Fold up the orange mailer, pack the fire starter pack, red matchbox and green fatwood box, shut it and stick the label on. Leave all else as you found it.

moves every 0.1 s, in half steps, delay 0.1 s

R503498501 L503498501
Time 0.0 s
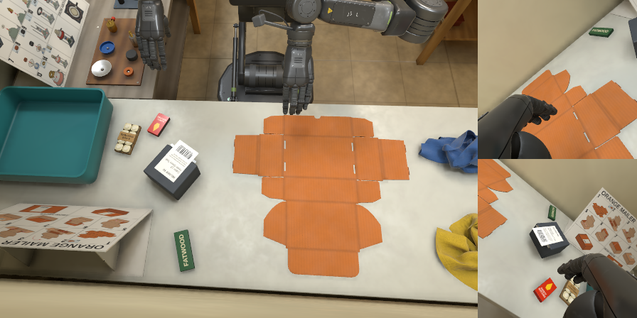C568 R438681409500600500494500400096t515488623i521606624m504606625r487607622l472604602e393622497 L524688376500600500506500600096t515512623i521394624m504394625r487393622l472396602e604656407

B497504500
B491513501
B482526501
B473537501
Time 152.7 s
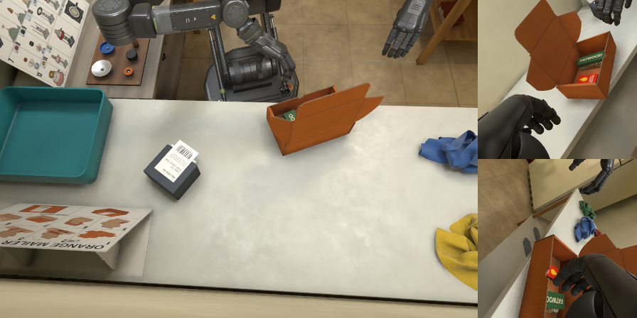C568 R516700400501593462600497497056t515511624i521583626m504583625r487583621l473585609e413654410 L604694421496600492546509588066t515494624i521413625m504413625r488412622l472410609e638666518

R589500468508480500500 L490512444499468522500
R622502455512474501500 L488520424499456531500
R625506454512472501500 L490520422499454531500
R619514452513472499500 L488516424497454530500
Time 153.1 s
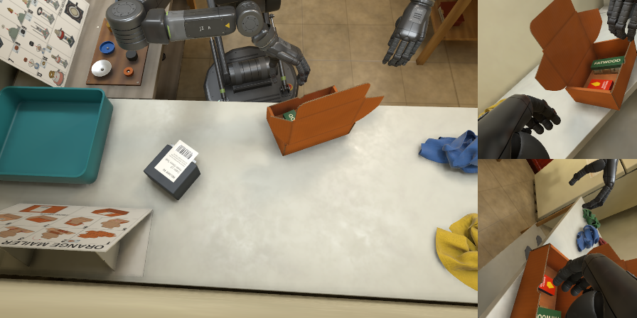C568 R532701394505595468600498508056t515511624i521583626m504583625r487583621l473585609e431655403 L602696410484598490525514596066t515494624i521413625m504413625r488412622l472410609e639667510

R607530450511472498500 L488516426497454530500
R582560444507476497500e592558490 L485518427497454530500
R556590443502482498500e571568495 L486518425497454530500
R527612451500488498500e543576499 L486518425498454528500
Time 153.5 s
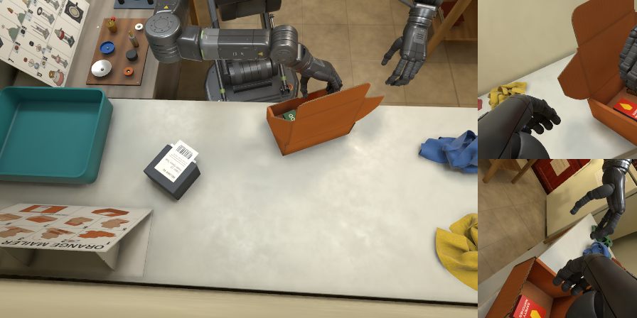C568 R552709384509597476597497525056t515511624i521583626m504583625r487583621l473585609e449665401 L599700396468593483493516598066t515494624i521413625m504413625r488412622l472410609e638669501

R512620466e528578502 L487516430498456526500
R502600482e515562505 L489510455498472518500
R499572496e509542506 L494500480
R500546502 L498496500498496502500
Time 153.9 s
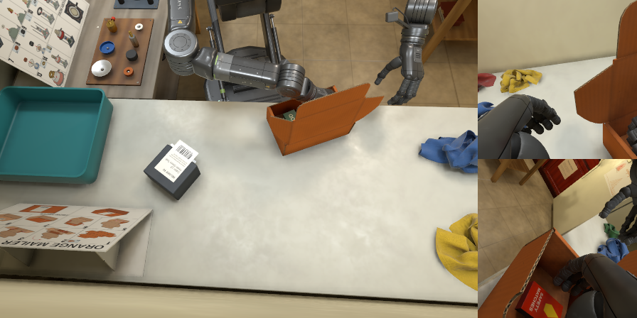C568 R554730378511597477596496529056t515511624i521583626m504583625r487583621l473585609e453677401 L597703384460588474469514594066t515494624i521413625m504413625r488412622l472410609e637671494

R499534504
hold
R496526501t502501500m501501500
R496524499502498500500
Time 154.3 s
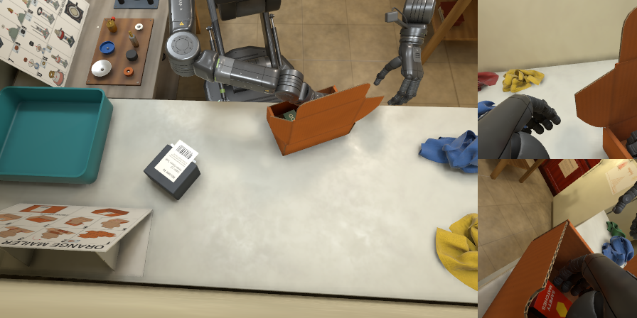C568 R555732378511596475596496528057t513511624i521583626m503581625r487583621l473585609e453678402 L597703384460587472467515593066t515494624i521413625m504413625r488412622l472410609e637671493

Rt503501501
Rt504501501
hold
Rt504502501i500499500m501502500
Rt505502501
Rm501503500 L498498498
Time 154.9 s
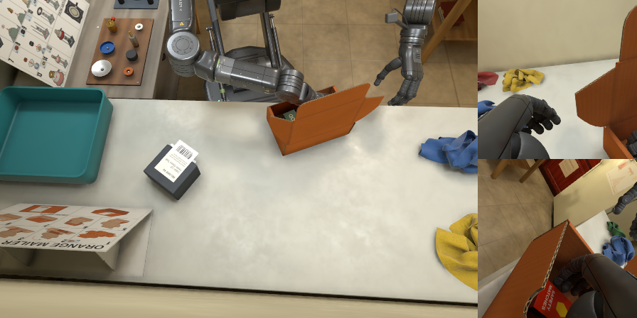C568 R555732378511596475596497529056t514511624i521582625m504581625r487583621l473585609e453678402 L597703384460587473467514593066t515494624i521413625m504413625r488412622l472410609e637671494

Rt505502501 L499498496
Rt505502501
hold
Rt506502501
hold
Rm500503500 L491498486
L475496464496502499500
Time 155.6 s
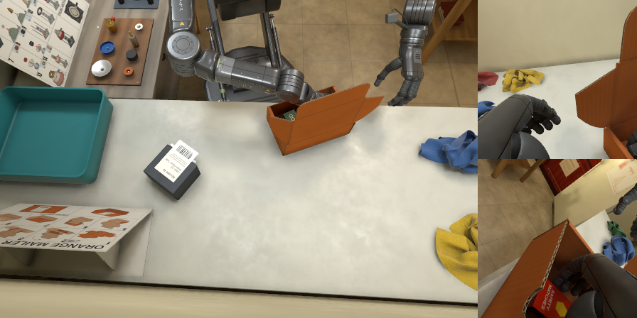C568 R555732378510596475596497529056t514511625i521582625m504582625r487583621l473585609e454678402 L597703384460587472467514593066t515494624i521413625m504413625r488412622l472410609e637671493

Rt506502500 L454496465495502495500
L434498500497500493500
Ri499500499m500504500 L428500539500498490500e500494498
Rt507502500 L432500559502498490500
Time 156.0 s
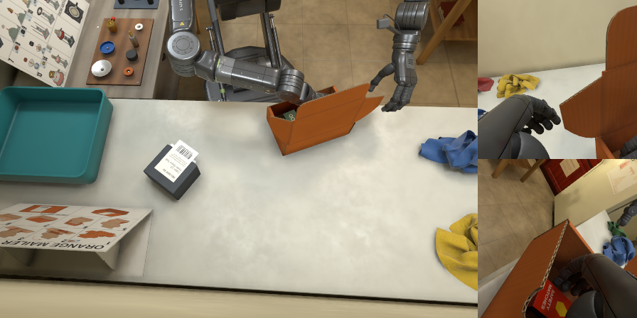C568 R555732378510596475596497529056t514511624i521582625m504582625r487583621l473585609e453678402 L588703381462588471468517593066t515494624i521413625m504413625r488412622l472410609e636672487

L430500556505498489500
Ri500500501m500502500 L420500540505498485500
Rt507502501i501500501 L414498518505500487500
L419498497i502503500
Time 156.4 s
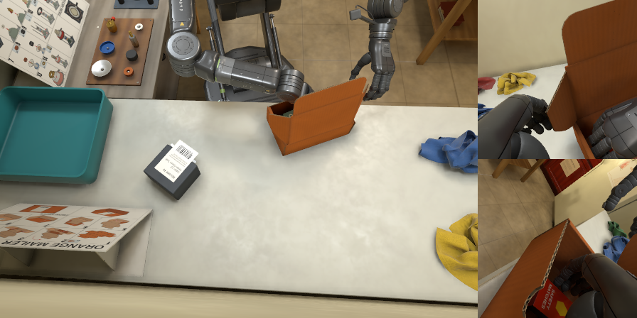C568 R555732378510596475596497529057t514511624i520582625m504583625r487583621l473585609e453678401 L575703390471592472468518593067t515494624i520411625m504413625r488412622l472410609e635671483

L451498491503502497500i502504500
L496498501i502504501
L544498514500504500500
Rt507502501 L576496519500512500500e525488581
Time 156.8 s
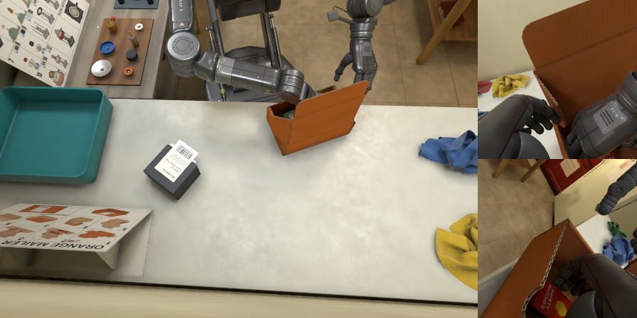C568 R555732378510596475596497529056t515511624i521582625m504583625r487583621l473585609e454678401 L569703390473593474468517593065t515494624i521414625m504413625r488412622l472410609e634671480

Rm499501500 L582494536501524496500
L573492569503538488500i500499500
Ri501501500 L549492576503536488500
L524492550500522492500i499498499
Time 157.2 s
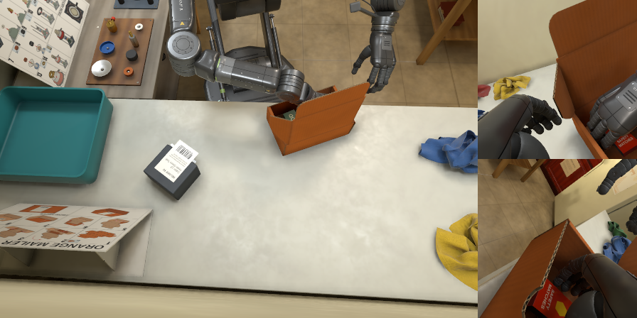C568 R555732378510596475596497529056t515511624i521582625m504582625r487583621l473585609e454678402 L583702400473594479486517597065t515494624i522414626m504413625r488412622l472410609e638668501

hold
hold
hold
hold
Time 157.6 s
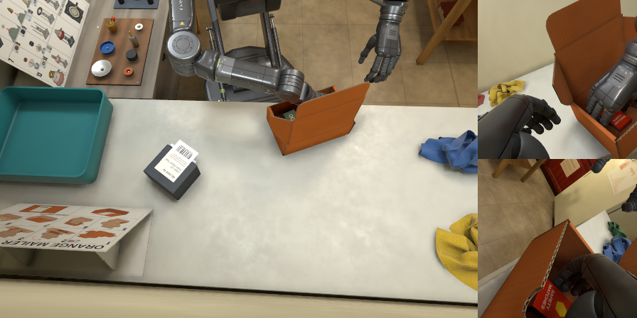C568 R555732378510596475596497529056t514511624i521582625m504582625r487583621l473585609e454678402 L585701404474594480492518598066t515494624i521413625m504413625r488412622l472410609e638668503

Rt508503501
L500502498
hold
hold
Rt508503500m500502499
